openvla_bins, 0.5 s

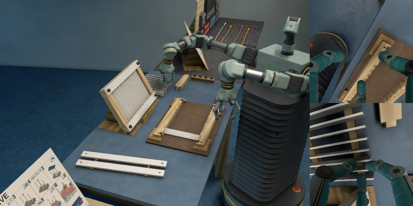R 66 -142 2211, -10 75 66, 45 62 -64, 17, tips 0 -17 147, 14 9 146, -14 9 147. L 327 56 1620, 0 87 50, -79 30 -53, 68, tips 0 42 147, 37 -21 146, -36 -21 146. Base. Camera 1886, 0 -87 -50

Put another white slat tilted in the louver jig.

117 104 180 110 190 160 32 128 128 128 128 128 128 128 128 128 128 128 128 128 128 128 123 128 128 128 128 128 128 128 128 128 128 128 128
